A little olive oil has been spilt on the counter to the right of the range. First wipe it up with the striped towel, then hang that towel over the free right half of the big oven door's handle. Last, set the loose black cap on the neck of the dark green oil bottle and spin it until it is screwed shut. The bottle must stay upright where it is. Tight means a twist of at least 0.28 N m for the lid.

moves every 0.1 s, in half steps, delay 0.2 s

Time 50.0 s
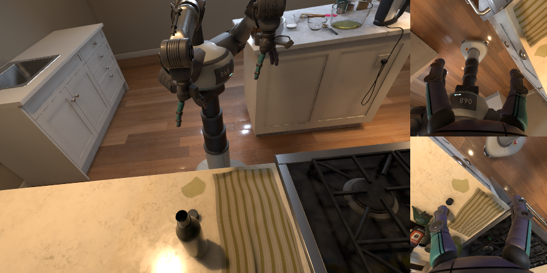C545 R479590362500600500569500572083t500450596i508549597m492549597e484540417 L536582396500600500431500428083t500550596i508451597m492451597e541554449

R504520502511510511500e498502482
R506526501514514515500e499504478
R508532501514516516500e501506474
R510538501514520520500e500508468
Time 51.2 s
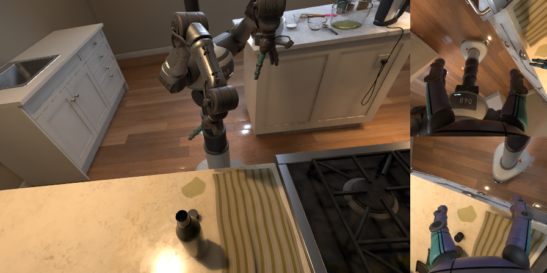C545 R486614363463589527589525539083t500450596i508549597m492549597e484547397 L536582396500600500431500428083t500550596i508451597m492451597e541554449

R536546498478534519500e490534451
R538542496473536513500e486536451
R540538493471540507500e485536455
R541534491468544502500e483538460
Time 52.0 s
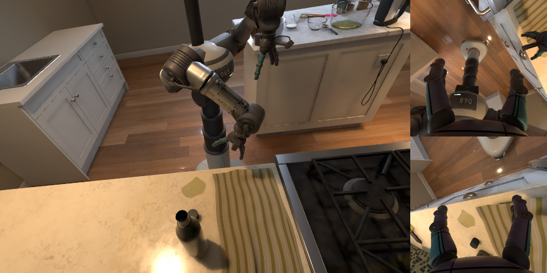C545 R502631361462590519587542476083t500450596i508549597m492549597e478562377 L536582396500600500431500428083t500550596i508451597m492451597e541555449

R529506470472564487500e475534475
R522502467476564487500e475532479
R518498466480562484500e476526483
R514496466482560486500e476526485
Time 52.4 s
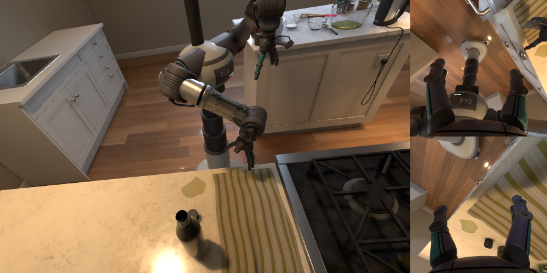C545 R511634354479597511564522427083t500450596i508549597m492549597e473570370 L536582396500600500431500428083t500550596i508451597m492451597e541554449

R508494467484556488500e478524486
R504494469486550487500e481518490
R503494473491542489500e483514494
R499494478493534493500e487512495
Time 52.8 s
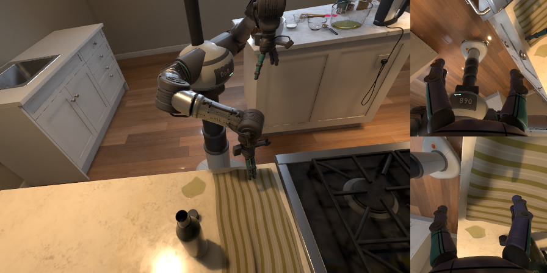C545 R513633347492599506532508405083t500450596i508549597m492549597e468576367 L536582396500600500431500428083t500550596i508451597m492451597e541554449

R498496482495526495500e489510495
R499498488496516496500e494506497
R500500496498506498500
hold
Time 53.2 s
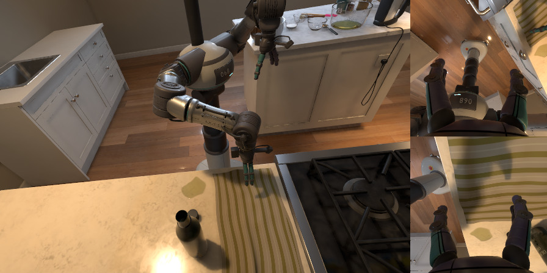C545 R514632341499600501504501400083t500450596i508549597m492549597e465579366 L536582396500600500431500428083t500550596i508451597m492451597e541554449

hold
R500498500500500500500
hold
R500502502t500503500i500497500m500497500 L505502507500498500500
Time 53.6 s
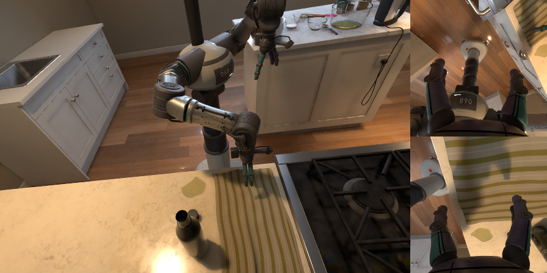C545 R514632341500600500502500400083t500450596i508549597m492549597e465579365 L536582396500600500431500428083t500550596i508451597m492451597e541554449

R498506502t500507500i500493500m500493500 L518504516500494500500
R496514502t500510500i500490500m500490500 L538508532500488500500
R495522505t500511500i500490500m500490500 L558512550500480500500
R495526507t500509500i500489500m500490500 L574516562500476500500
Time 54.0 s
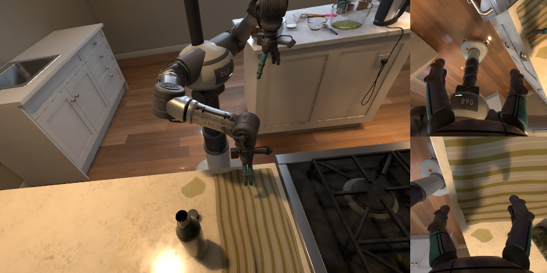C545 R514633341500600500502500400081t500453596i508546597m492546597e465579365 L538582397500600500432500426083t500550596i508451597m492451597e543553451

R495528505t500507500i500490500m500490500 L582520569500474500500
R493530505t500506500i500496500m500496500 L587520572500472500500
R493528505t500505500i500497500m500496500 L585518573500472500500
R496524502t500505500i500493499m500493499 L585520571500472500500
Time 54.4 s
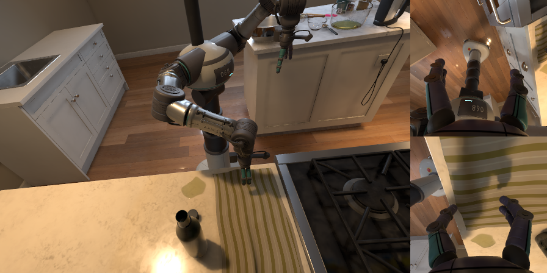C545 R512639342500600500502500400055t500466596i508532597m492532597e464581365 L556587412500600500448500414083t500550596i508451597m492451597e556551465

R498522502t500496500i500499500m500499500 L585520571500472500500
R498518502t500498500i500500499m500500499 L585520571502472500500
R498516500t500500499i500501500m500501500 L585520571502472498500
R500516500t500503499i500501500m500501500 L582518569500472498500
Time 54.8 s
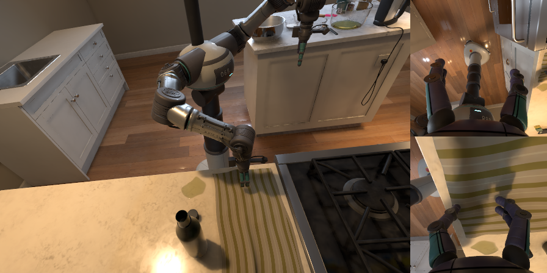C545 R512644343500600500502500400047t500469597i508528597m492528597e464583364 L572590426499600499466499406083t500550596i508451597m492451597e565554481

R500514500 L580518565500474500500
R500510500t500501500 L567516555500480500500
R500508500 L545510539500486500500
L523506522502490500500
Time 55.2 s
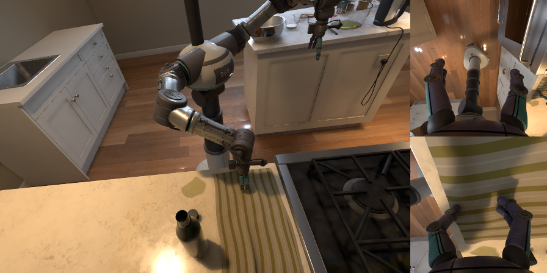C545 R511648343500600500502500400049t500470596i508530597m492530597e464585364 L593595442500600500488500401083t500550596i508451597m492451597e570559492

L509502507
hold
hold
hold
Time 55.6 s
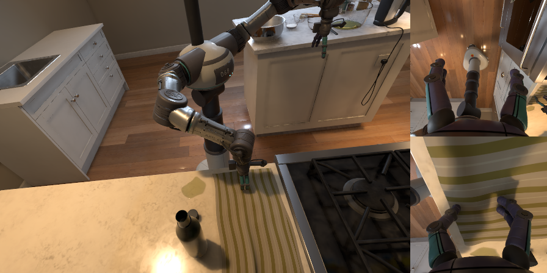C545 R511648343500600500502500400049t500470596i508530596m492530596e464585364 L597597447500600500494500400083t500550596i508451597m492451597e571561495

hold
hold
hold
L500498498
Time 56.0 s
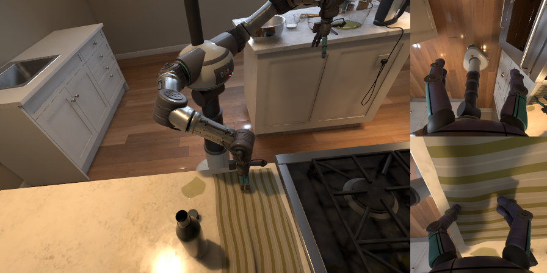C545 R511648343500600499502499400049t500470596i508530596m492530596e464585364 L597596447500600500494500400083t500550596i508451597m492451597e571561495

Rm500500501
Rt500501500
Ri500500501
R500506500i500498500m500498500
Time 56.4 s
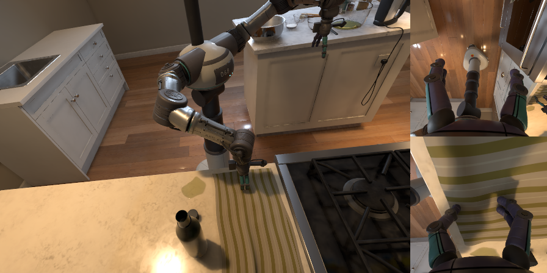C545 R511648343500600499502499400049t500470596i508530596m492530597e464585364 L597596446500600500494500400083t500550596i508451597m492451597e571561495

Rt500505500i500495500m500495500
hold
Rt500505500i500495500m500495500
R498506502t500505500i500495500m500495500
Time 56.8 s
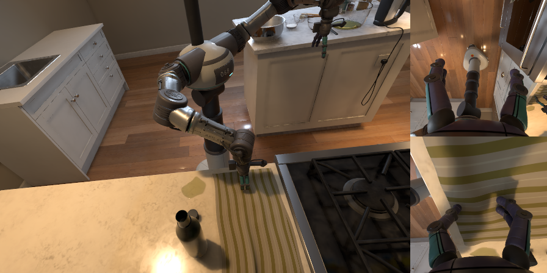C545 R512648343500600499502499400045t500471596i508528596m492528596e464585364 L597596446500600500494500400083t500550596i508451597m492451597e571561495

Rt500505500i500495500m500495500
Rt500505500m500495500
Rt500505500i500495500m500495500
Rt500505500
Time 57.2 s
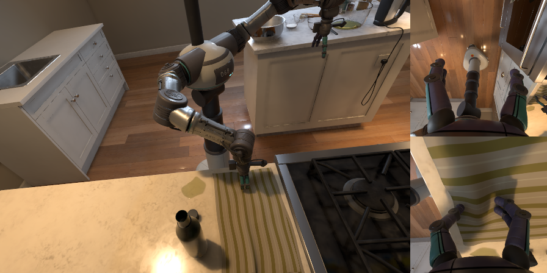C545 R512648343500600499502499400040t500475596i508526596m492526596e464585364 L597596446500600500494500400083t500550596i508451597m492451597e571561495

Rt500505500i500495501m500495501
Rt500505500
Rt500505500i500495500m500495500
Rt500505500i500495500m500495500
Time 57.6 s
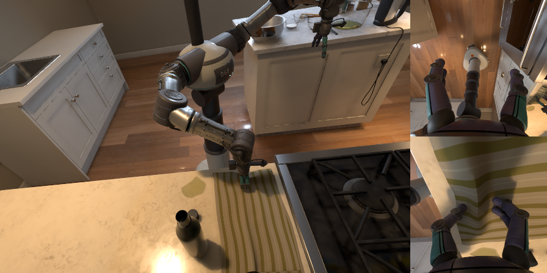C545 R512648343500600500502500400033t500478596i508523597m492523597e464585364 L597596446500600500494500400083t500550596i508451597m492451597e571561495

Rt500505500i500495500m500495500
Rt500505500i500495500m500495500
Rt500505500i500495500m500495500
Rt500505500
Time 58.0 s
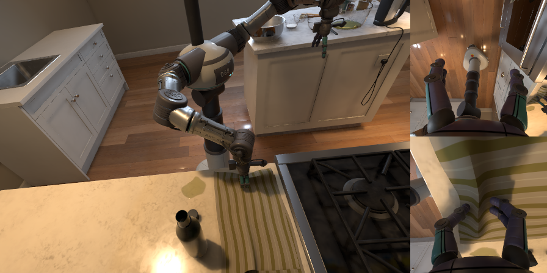C545 R512648343500600500502500400025t500483596i508520597m492519597e464585364 L597596446500600500494500400083t500550596i508451597m492451597e571561495

Rt500505500i500496500m500496500
Rt500505500i500496500m500496500
Rt500505500i500496500m500496500
Rt500505500i500496500m500496500
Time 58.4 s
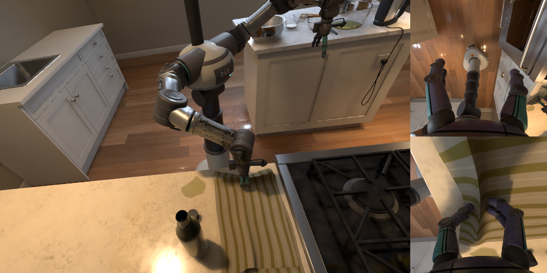C545 R512648343500600500502500400016t500489596i508516596m492516596e464585364 L597596446500600500494500400083t500550596i508451597m492451597e571561495

Rt500505500i500496500m500496500
Rt500505500i500495500m500496500
Rt500500499m500495500
Ri500495500m500495500
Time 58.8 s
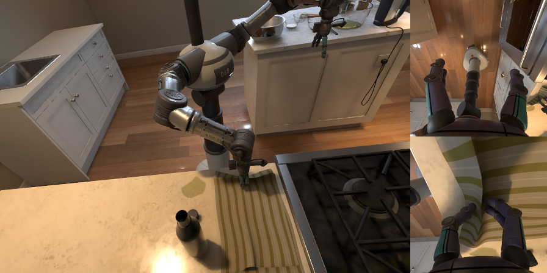C545 R512648343500600500502500400011t500492596i508515597m492514597e464585364 L597596447500600500494500400083t500550596i508451597m492451597e571561495

Ri500494500m500494500
hold
Rt500499500i500495500m500495500 L500500500
Ri500495500m500495500
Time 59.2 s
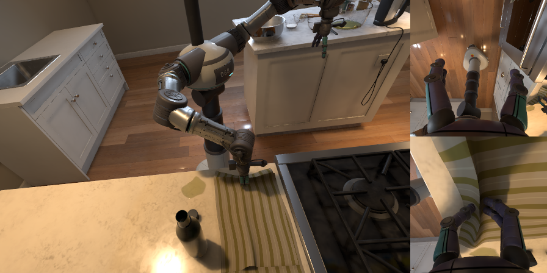C545 R512648343500600500502500400009t500491596i508512597m492510597e464585364 L597596446500600500494500400083t500550596i508451597m492451597e571561495

Ri500495500m500495500
Ri500495500m500495500
Ri500494500m500494500
Rt500501500i500494500m500494500
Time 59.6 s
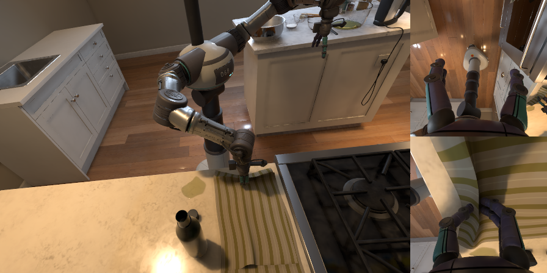C545 R512648343500600499502499400007t500489596i508508597m492507597e464585364 L597596446500600500494500400083t500550596i508451597m492451597e571561495

Ri500494500m500494500
Ri500493499m500499499
Ri500493499
Rt500511496i500492496m500492496
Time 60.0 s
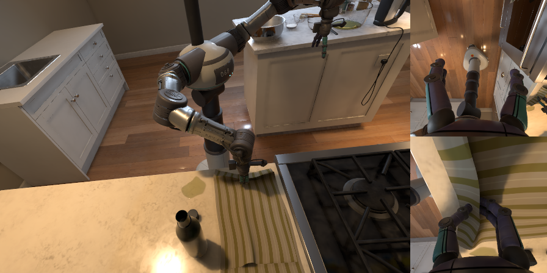C545 R512648343500600499502499400006t500487597i508505598m492503598e464585364 L597596446500600500494500400083t500550596i508451597m492451597e571561495

Rt500524486i500482489m500481489
Rt500533473i500474479m500473480
Rt500533470i500474478m500473478
Rt500532471i500475479m500474479
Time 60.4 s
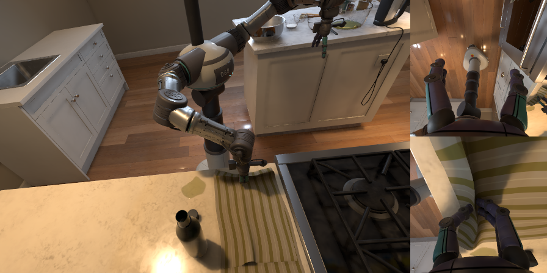C545 R512648343500600500502500400000t500489596i508501596m492500596e464585364 L597596446500600500494500400083t500550596i508451597m492451597e571561495

Rt500532472i500475480
hold
hold
hold
